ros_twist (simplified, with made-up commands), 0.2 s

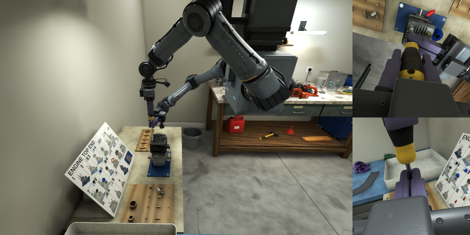R 491 23 306, 18 98 0, 98 -18 0, 6. L 491 25 392, 0 1 -100, 10 -100 -1, 33. Base. Camera 354 832 772, 1 -89 -46, -100 -1 0

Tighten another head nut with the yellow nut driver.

right_twist: {linear: {x: -0.002, y: 0.001, z: 0.010}, angular: {x: 0.00, y: 0.00, z: 0.00}}
right_gripper: {position: 0.017}
left_twist: {linear: {x: -0.002, y: 0.001, z: 0.005}, angular: {x: 0.00, y: 0.00, z: 0.00}}
left_gripper: {position: 0.023}
cmd_vel: {linear: {x: 0.000, y: 0.000}, angular: {z: 0.00}}
